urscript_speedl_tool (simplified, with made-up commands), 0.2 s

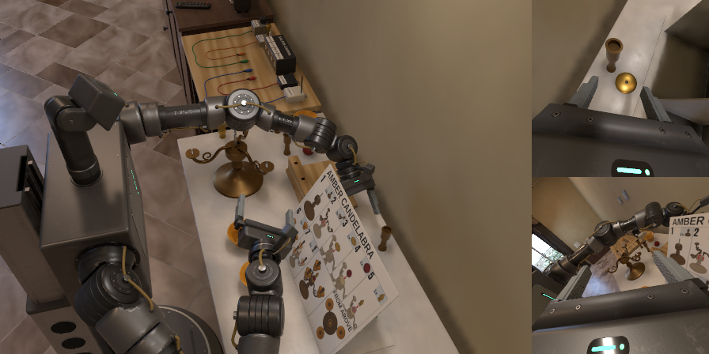R -8 879 747, 1 7 100, 91 42 -4, 110. L 279 1131 930, 33 70 -63, -89 0 -46, 75. Base. Camera 1215, -1 72 69, 100 1 0

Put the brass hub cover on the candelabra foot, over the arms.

right: speedl(in_tool([0.000, 0.000, 0.000, 0.00, 0.00, 0.00]), a=5)
right: rq_move(0)
left: speedl(in_tool([-0.011, 0.019, 0.064, 0.00, 0.00, 0.00]), a=5)
left: rq_move(81)
set_base([0.000, 0.000, 0.00])
